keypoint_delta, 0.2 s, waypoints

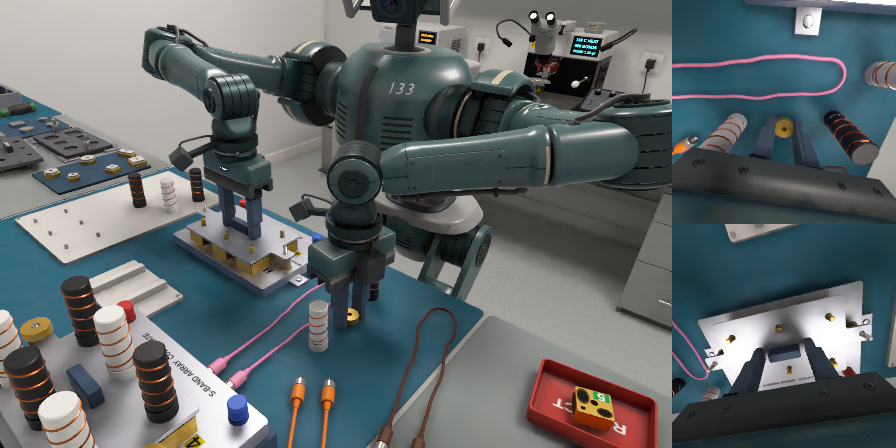R -146 376 661, 0 100 0, -76 0 65, 54. L 29 415 492, 0 100 0, 77 0 64, 23. Base. Camera 430, 1 49 87, 100 -3 0

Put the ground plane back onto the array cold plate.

R499493501500500501500500501 L500500500483499485518499514 B499500500
